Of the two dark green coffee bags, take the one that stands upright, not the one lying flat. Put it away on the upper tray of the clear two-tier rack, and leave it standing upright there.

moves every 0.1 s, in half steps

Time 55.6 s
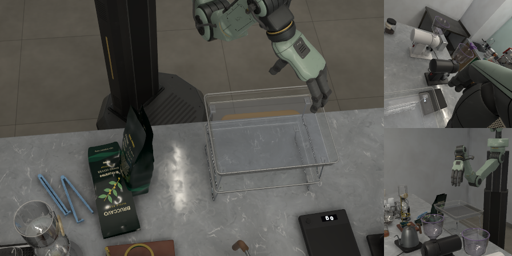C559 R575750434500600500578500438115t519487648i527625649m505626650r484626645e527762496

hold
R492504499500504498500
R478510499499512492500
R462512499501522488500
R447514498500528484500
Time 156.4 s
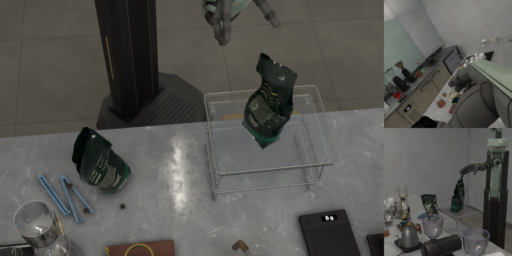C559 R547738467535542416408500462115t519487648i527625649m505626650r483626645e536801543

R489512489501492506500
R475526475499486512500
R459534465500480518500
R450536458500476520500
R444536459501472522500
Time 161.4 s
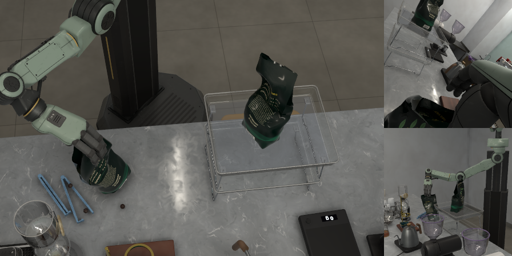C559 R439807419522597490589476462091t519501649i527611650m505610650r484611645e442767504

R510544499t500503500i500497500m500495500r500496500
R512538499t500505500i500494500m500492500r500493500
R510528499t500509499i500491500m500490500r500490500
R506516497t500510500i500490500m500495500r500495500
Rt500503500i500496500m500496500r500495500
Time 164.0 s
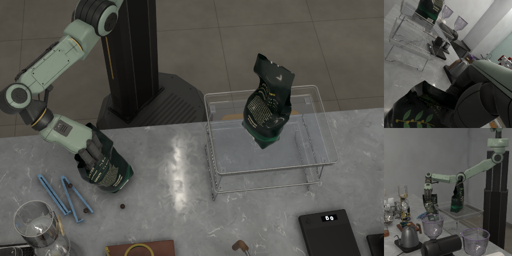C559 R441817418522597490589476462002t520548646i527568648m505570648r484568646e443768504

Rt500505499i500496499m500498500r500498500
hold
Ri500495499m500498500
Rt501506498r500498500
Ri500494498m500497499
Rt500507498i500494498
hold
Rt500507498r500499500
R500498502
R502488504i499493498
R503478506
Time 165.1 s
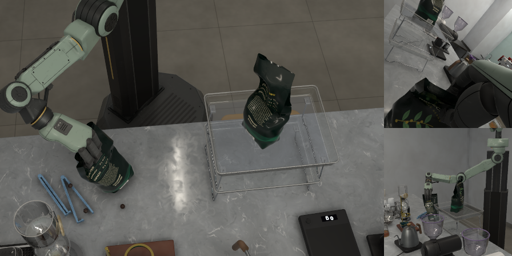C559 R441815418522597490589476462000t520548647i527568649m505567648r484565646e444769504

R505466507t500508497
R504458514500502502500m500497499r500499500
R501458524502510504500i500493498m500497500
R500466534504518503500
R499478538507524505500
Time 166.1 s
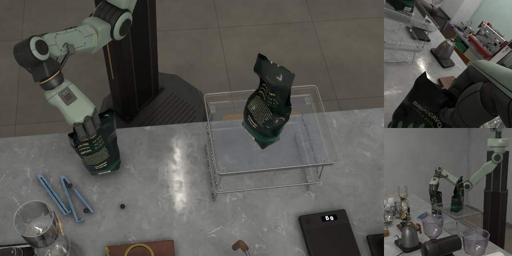C559 R440805434509599494567490427000t519549647i527567650m505565649r484563645e451791520

R498500534509532509500
R496500535509532509500i500491497m500497499
R496498535509532507500r500499500
R496498535509532507500
R497498539509528507500t502511496m501497499
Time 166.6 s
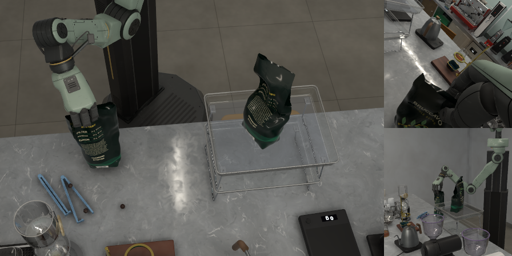C559 R439805444501600501542500409000t519549647i528566650m505564649r484561645e457799527

R497498541507522507500
R496498533504514503500i499491497
R497500523502506502500
R498498512
R499498504
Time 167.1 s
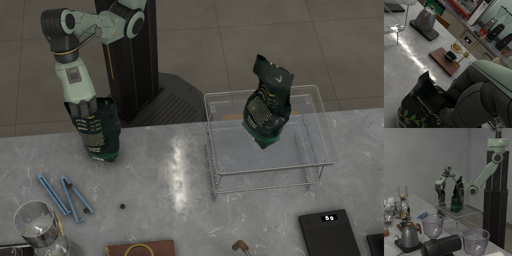C559 R438806451499600503533504406000t519549647i527566650m506564649r484561645e459802532

hold
Rm500497499
Rr500499500
hold
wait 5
R499498506500492500500
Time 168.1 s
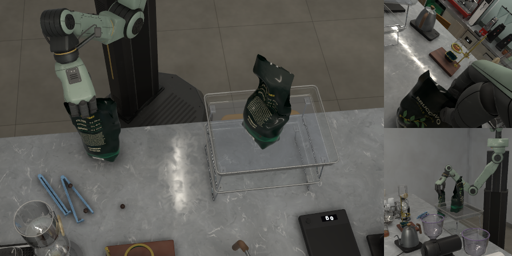C559 R438806451498600503534504406000t519550647i527567650m505564650r484560645e459802531

R495498509498484498500
R491498511498478498500
R492500513498474498500
R494500513498472498500i499490496
R495500511498472498500
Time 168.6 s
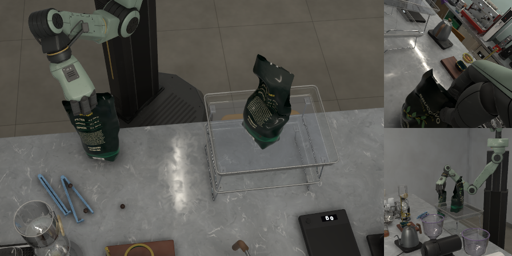C559 R436806454499600501555501417000t519550647i527567650m505564649r484560645e455801532

R497506508498478498500
R497512506500486498500
R499518506500492500500
R501522506500496500500
R500522504
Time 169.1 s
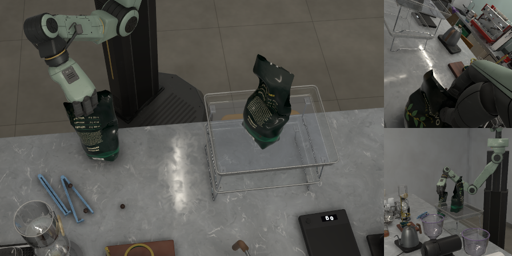C559 R436811455500600500563500423000t519550647i527567650m505564649r484560645e455801533

R500518500
R503510492502500502500
R508502485
R511498476502502502500
R512498468504504503500
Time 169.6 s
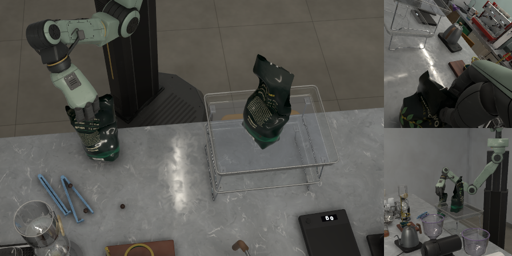C559 R437812451499600502563502422000t519549647i527566650m505563649r484560645e455801531

R515496462505504505500
R517498458507506505500
R519500455507506505500
R519502457507506507500
R519504457507506507500
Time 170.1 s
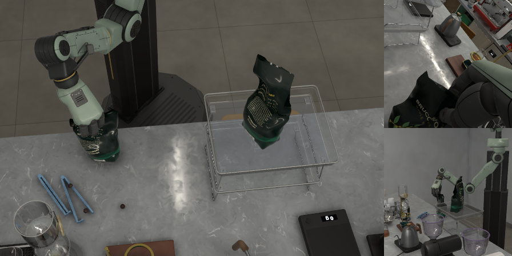C559 R441812440494599510558512419000t519548647i527566650m505563649r484560645e458796522

R519506457507506507500
R517506458509508507500
R517508458511508509500
R519510455511506509500
R519514457511506509500
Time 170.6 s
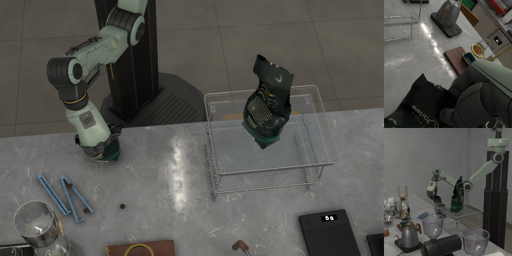C559 R446815429488597521551525418000t518549647i527566650m505564649r484560645e462789512

R517516460509508507500
R515518460507508507500
R515518460507506507500
R515520462507506505500
R514520466504506503500
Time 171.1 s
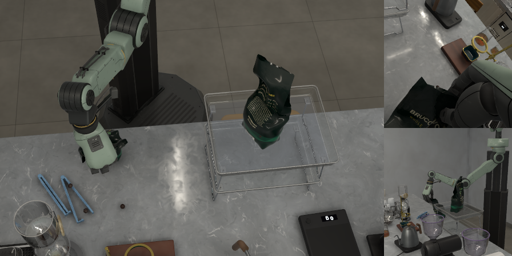C559 R450820418484594531544535417000t518548647i527566650m505564650r484560645e465780503

R510520470504504503500
R509514477504502503500i500491497
R506510485502502502500
hold
R500502500
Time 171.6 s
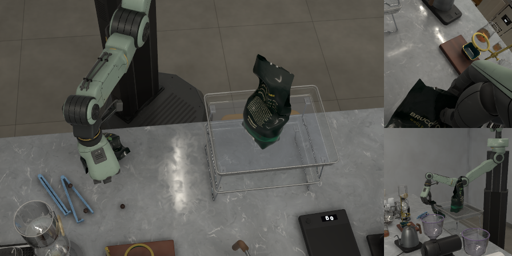C559 R452823414483593534542538417000t518548647i527565650m505564650r484560645e467775498

hold
hold
hold
hold
hold
hold
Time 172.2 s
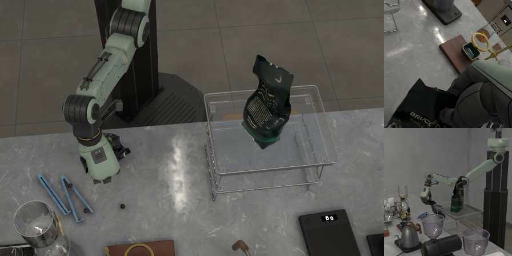C559 R451823414483593534542538417000t518548647i527565650m505564650r484560645e467775498

hold
hold
R503504494498502500500
R504508487
R506514481498502500500
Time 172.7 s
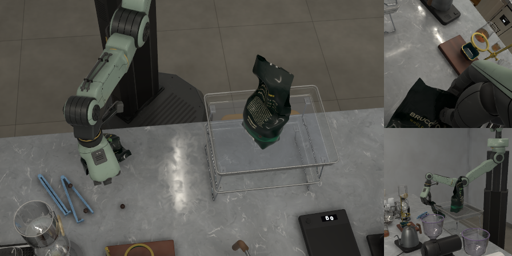C559 R452824412484593533541537417000t518548647i527566650m505564650r484560645e467774498

R509518477496504499500
R511520474496504499500
R509522475496504499500
R509524475494504499500
R509526477494504499500
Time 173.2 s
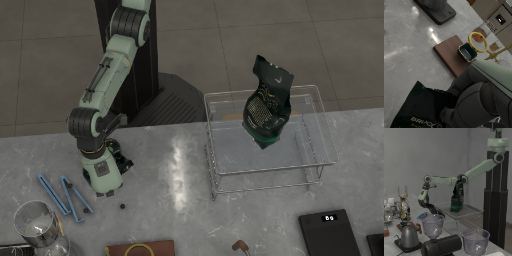C559 R454830405486594531538534414000t518548647i527566650m505564650r484560645e468770495

R507526479494504497500
R507526479492504497500
R506528481490504497500
R506528481487504496500
R506530483487504496500
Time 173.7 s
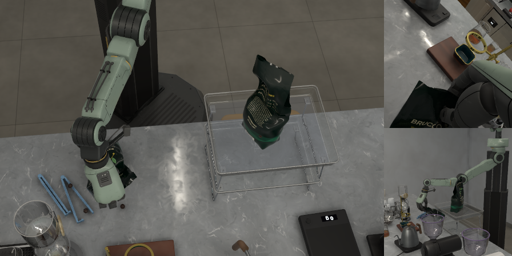C559 R457838399490596525536527411000t519549647i528566650m505564650r484560645e468768494

R504530485487504496500
R504530487487504496500
R504528487487504496500
R503524490490504497500
R503516492492504497500
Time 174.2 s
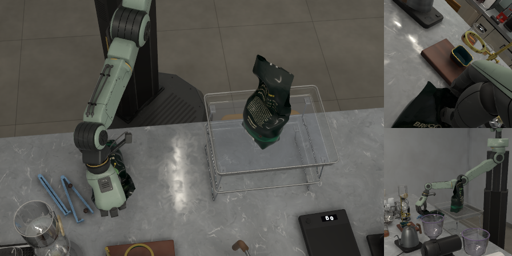C559 R458846395494599515533516407000t519549647i528567650m505564650r484560645e468771495

R501508496
hold
hold
hold
hold
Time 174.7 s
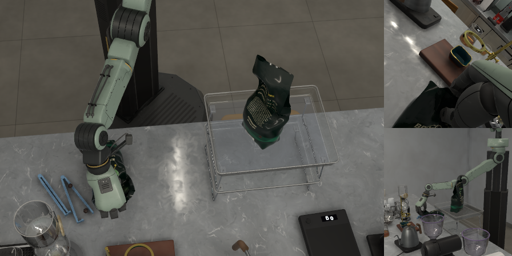C559 R458847395495599513533514406000t519549647i528567650m505564649r484560645e468772496

hold
hold
hold
hold
hold
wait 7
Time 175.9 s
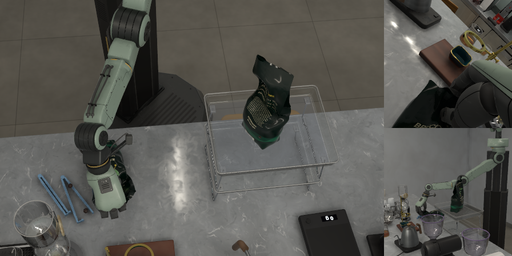C559 R458847395495599513533514406000t519550647i528567650m505564650r484560645e468772496

hold
hold
hold
hold
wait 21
R501504496496500499500
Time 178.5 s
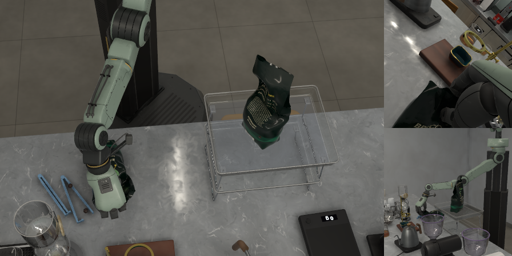C559 R458847395495599513533514406000t518550647i528567650m505565650r484560645e468772496

R503508494494500499500
R503510492494500499500
R503510490492500497500
R503510490490500497500
R505512489490500497500
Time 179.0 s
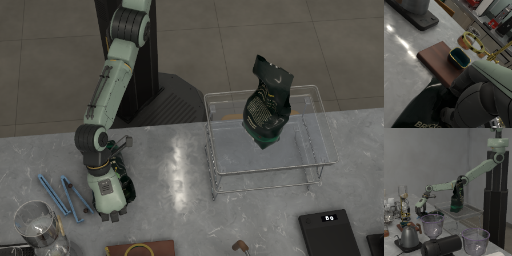C559 R459850392497600506533507406000t518550647i528567650m505565650r484560645e467773497

R504512487490500497500
R505512489492502497500
R503512492492502497500
R503508492492500497500
hold
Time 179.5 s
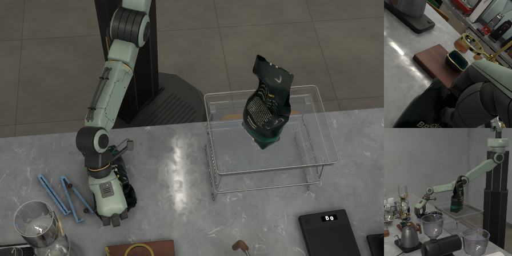C559 R460853389500600499532499405000t519550647i528567650m505565650r484560645e467773497

hold
hold
hold
hold
R502502498t502509497i499491496m500497498r500501500
Rt502505499i499493498m500499499r500503500
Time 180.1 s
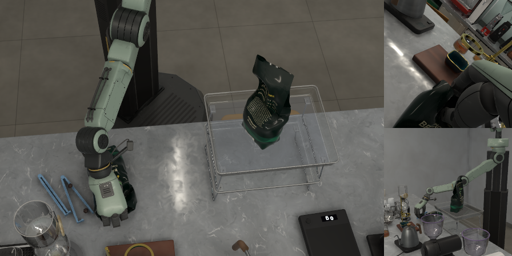C559 R460853389500600498532498405000t519550647i528567650m505565650r484560645e467773496

R502492498t501495501i500501499m500505499r500509500
R500484500t501487502i500507500m500510500r500513500
R500472500t501482502i500512499m500515500r500516500
R500460500t501481501i500516499m500515500r500510500
R502448502t500485500i500513500m500512500r500512500
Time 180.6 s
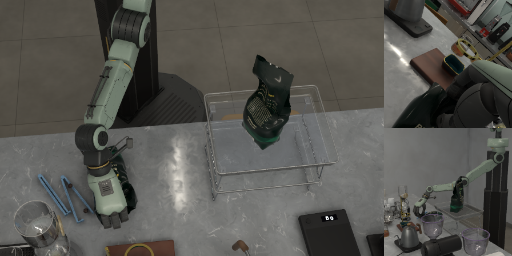C559 R460847388500600498532498405026t520534649i527578649m505579650r484577645e468775498

R501442508t500489500i500511500m500510500r500513500
R502436514t500490500i500510501m500510500r500513500
R500434520500500498500t500490500i500510500m500511500r500513500
R499436526t500489500i500511500m500511500r500512500
R498440532498500498500t500489500i500511500m500511500r500512500
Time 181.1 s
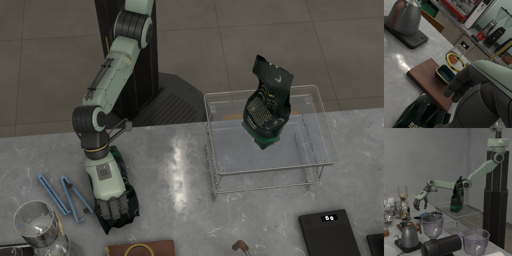C559 R461830392501600497532497405060t519517649i527596650m505596650r484596645e469783504

R498442536496500499500t500489500i500511500m500511500r500512500
R499442538496500497500t500489500i500511500m500511500r500511500
R497444541t500492500m500508500r500508500
R497448539498500498500t500495500
R498454532
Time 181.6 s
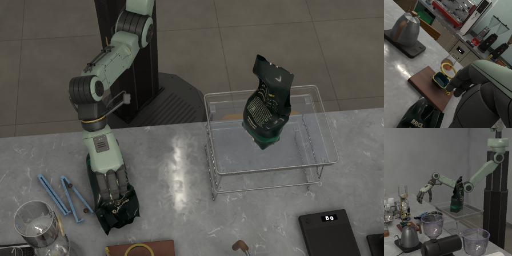C559 R460814403502600492532492405089t519502649i528610650m505610650r484611645e468790511

R499462526500498498500
R498470518
R498480514
R499490508
R500496502
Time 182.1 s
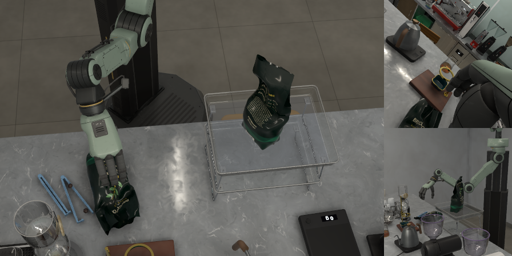C559 R460807408503600491532491406090t519502649i528610650m505611650r484611645e468791513

hold
hold
hold
hold
hold
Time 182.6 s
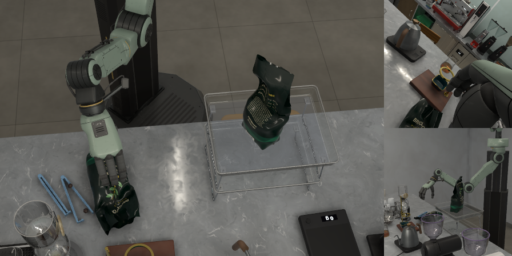C559 R460807408503600492532491406090t519502649i528610650m505611650r484611645e468791512

hold
hold
hold
hold
hold
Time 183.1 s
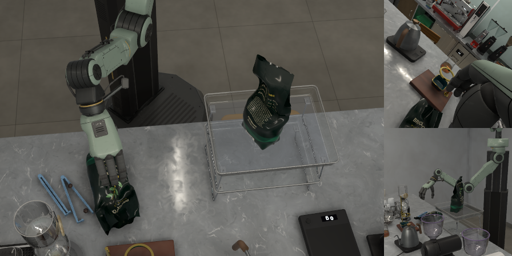C559 R460807408503600492532491406090t519502649i528610650m505611650r484611645e468791512

done
